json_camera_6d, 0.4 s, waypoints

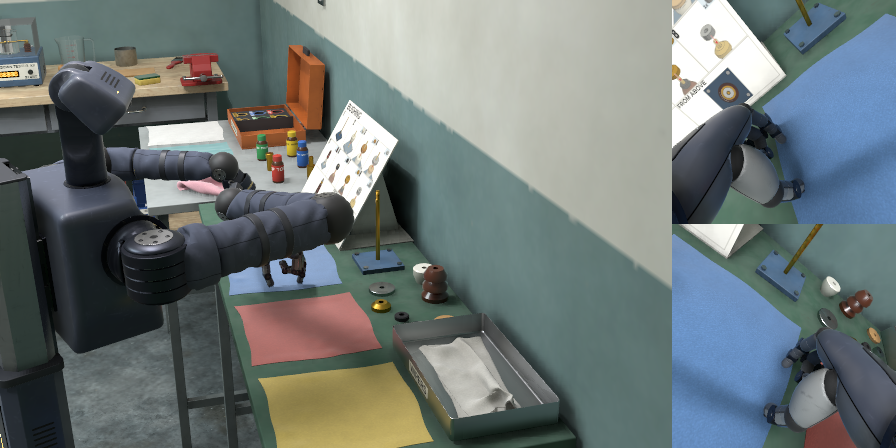R -112 123 1901, 2 91 41, 98 -10 17, 32, tips 15 15 124, 15 79 126, 7 44 74, -10 40 66, -22 39 60. L -155 44 2098, 3 94 34, -98 9 -17, 31, tips 15 -15 125, 15 -79 125, 6 -43 74, -10 -40 66, -21 -39 60. Base. Camera 843, -2 -93 -37
{"right": {"position": [-0.112, 0.123, 1.901], "rotation": [-0.197, -0.394, 0.898, 0.980, -0.100, 0.171], "gripper": 0.032, "thumb": [0.015, 0.015, 0.124], "index": [0.015, 0.079, 0.126], "middle": [0.007, 0.044, 0.074], "ring": [-0.010, 0.040, 0.066], "little": [-0.022, 0.039, 0.060]}, "left": {"position": [-0.155, 0.044, 2.098], "rotation": [0.192, 0.332, -0.923, -0.981, 0.093, -0.170], "gripper": 0.031, "thumb": [0.015, -0.015, 0.125], "index": [0.015, -0.079, 0.125], "middle": [0.006, -0.043, 0.074], "ring": [-0.010, -0.040, 0.066], "little": [-0.021, -0.039, 0.060]}, "base": [0.000, 0.000, 0.000]}

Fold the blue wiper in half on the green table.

{"right": {"position": [-0.112, 0.124, 1.902], "rotation": [-0.197, -0.395, 0.897, 0.980, -0.100, 0.171], "gripper": 0.032, "thumb": [0.015, 0.015, 0.124], "index": [0.015, 0.079, 0.126], "middle": [0.007, 0.044, 0.074], "ring": [-0.010, 0.040, 0.065], "little": [-0.021, 0.039, 0.060]}, "left": {"position": [-0.155, 0.047, 2.099], "rotation": [0.192, 0.333, -0.923, -0.981, 0.093, -0.170], "gripper": 0.031, "thumb": [0.015, -0.015, 0.125], "index": [0.015, -0.079, 0.126], "middle": [0.006, -0.043, 0.074], "ring": [-0.010, -0.040, 0.065], "little": [-0.021, -0.039, 0.060]}, "base": [0.000, 0.000, 0.000]}
